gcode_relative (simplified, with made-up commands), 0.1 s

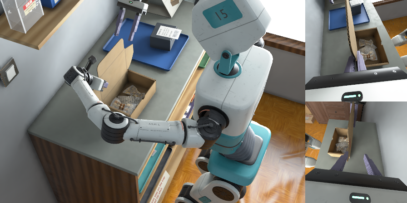R 600 -150 1084, 2 63 -77, 100 -5 -2, 64. L 567 92 1013, -2 -63 -78, -100 2 0, 9. Base. Camera -165 1031 2309, 30 -56 -77, -89 -46 -1

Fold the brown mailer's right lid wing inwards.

T1 G91 G1 X5.6 Y0.4 Z-21.6
T2 G91 G1 X-0.5 Y-0.4 Z-1.0 A0.0 B0.0 C0.0 S0.0
